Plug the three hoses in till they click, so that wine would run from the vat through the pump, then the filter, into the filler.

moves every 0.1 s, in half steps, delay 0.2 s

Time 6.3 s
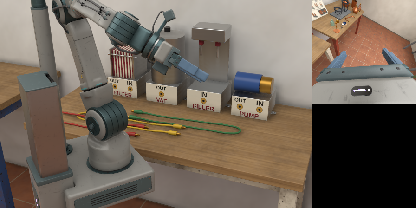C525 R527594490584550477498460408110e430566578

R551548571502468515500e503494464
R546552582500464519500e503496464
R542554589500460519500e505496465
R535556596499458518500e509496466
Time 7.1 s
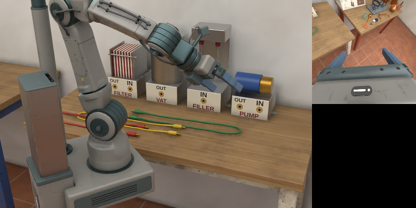C525 R545615521572568516550466420110e432564563

R500558612494450522500e527496472
R492558610494450522500e527496474
R483556609492448521500e530496478
R473554606492448521500e532496482
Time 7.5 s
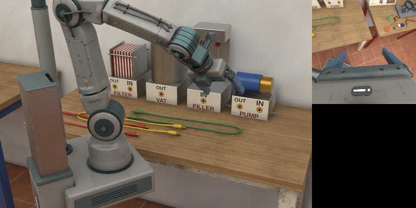C525 R547627543552578535578473443110e436563557

R464554602490448520500e533496487
R456552600489446522500e534496490
R450550594488446521500e536498494
R447548587488446521500e538498499
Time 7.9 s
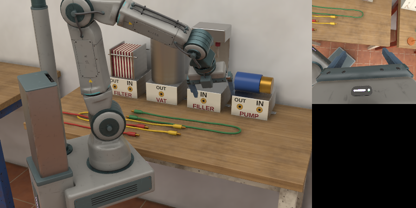C525 R541638565525587543596484477110e442562553

R453548581486452519500e541498509
R472550581483462516500e552498522
R489552584481472512500e557498537
R492552586481478507500
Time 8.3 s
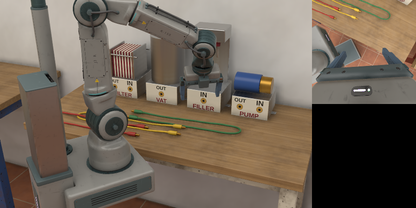C525 R531648583497592538599497514110e450562553

R489552587481478505500
R483552586481478505500
R477552584480476502500e534508572
R471552583479476499500e520510575
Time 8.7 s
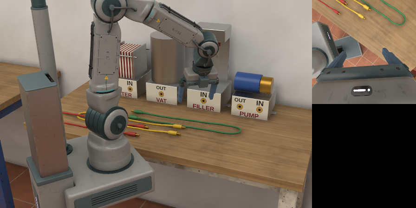C525 R529659601487596523595506530110e461562562

R465552581479476496500e508514580
R461552579480476495500e501516580
R460546574481476493500e489516575
R453544570482476491500e481518573
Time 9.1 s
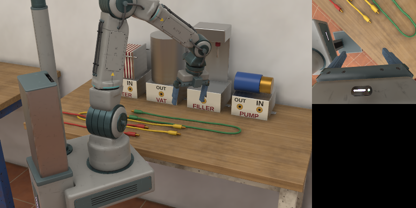C525 R523670618485599506589511544110e467564577

R451544566483476490500e474520571
R450542563484476488500e464522567
R449538558487476487500e457522563
R448536555487476487500e453524558
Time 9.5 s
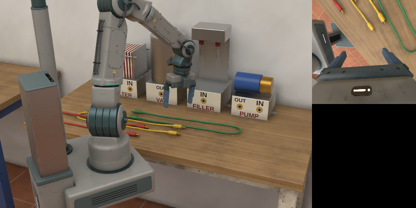C525 R514679632491599491581512557110e463568593

R447534549488476486500e449524553
R448534548489478487500e443526547
R446530542492478486500e440526541
R447528541492478486500e439526535
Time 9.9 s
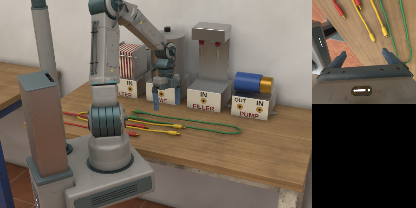C525 R503687643503598481571511569110e454573605

R448524536493478484500e438524528
R449524534495480485500e439526524
R451522531497482486500e440524518
R454520526497482486500e442524514
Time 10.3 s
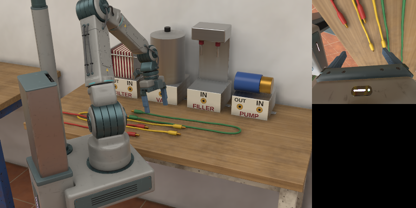C525 R492693651517596477561508579110e441578613

R455518524496482488500e443524510
R458516523497484489500e445522506
R460514520499484490500e450520502
R464512518499486490500
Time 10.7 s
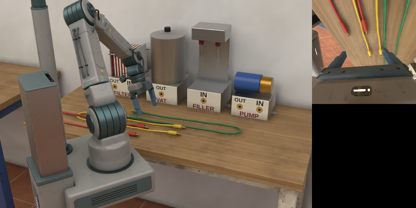C525 R482697657528593478551505586110e429583616

R466510514499488490500
R471508513501488491500
R475508511501490494500
R479506508500492496500e470514496
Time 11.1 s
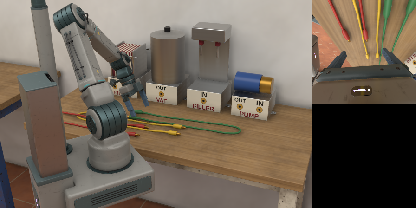C525 R475699661537591480543502590110e420587616

R481506507500492496500e472514497
R482504506500494496500e479510496
R489502503499496497500
R495502501
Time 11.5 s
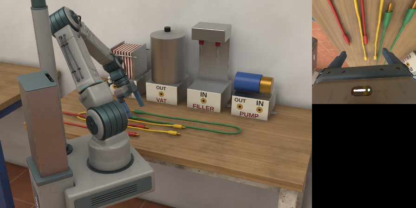C525 R470700662542589483537500593110e414589615

hold
R500500500
R500500500501500498500
hold
R501500498500500500460
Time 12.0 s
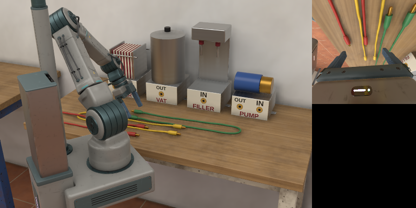C525 R469701663542589483536501593110e412590615

R510506499500500500460
R523514497500500500460
R530520497500500500460
R533522496500500500460
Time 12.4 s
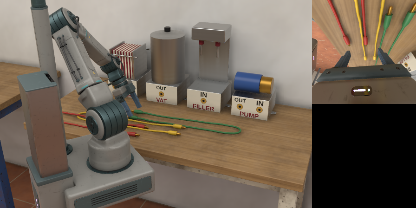C525 R470701663543589483536500593070e412590615

R533522496500500500470
R531522495
R531524495
R531526495
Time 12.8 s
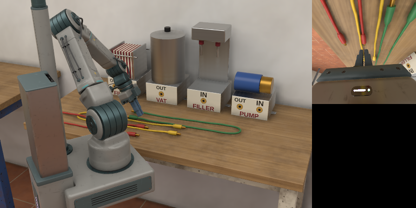C525 R476705662543589483536500593000e415593620

R528528496
R523530493502498501500
R519534493
R519534493500500500500
